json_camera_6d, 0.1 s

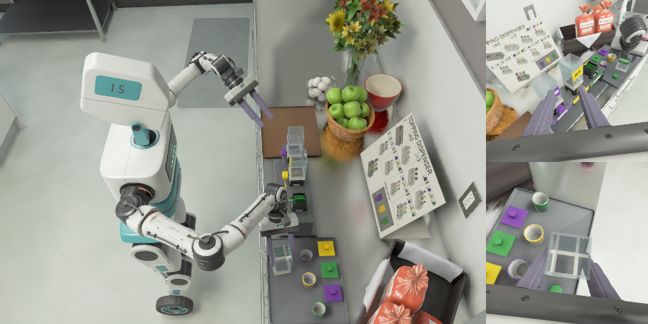R 136 344 1331, 12 94 33, -99 15 -6, 59. L 85 -158 1428, 64 76 11, -65 62 -44, 45. Base. Camera 2283, -4 -61 -79
{"right": {"position": [0.136, 0.344, 1.331], "rotation": [0.109, 0.318, -0.942, -0.987, 0.148, -0.064], "gripper": 0.059}, "left": {"position": [0.085, -0.158, 1.428], "rotation": [0.405, -0.212, -0.890, -0.651, 0.616, -0.443], "gripper": 0.045}, "base": [0.000, 0.000, 0.000]}

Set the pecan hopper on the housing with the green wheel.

{"right": {"position": [0.142, 0.313, 1.321], "rotation": [0.244, 0.288, -0.926, -0.947, 0.275, -0.164], "gripper": 0.055}, "left": {"position": [0.085, -0.158, 1.428], "rotation": [0.405, -0.212, -0.889, -0.651, 0.616, -0.443], "gripper": 0.045}, "base": [0.000, 0.000, 0.000]}
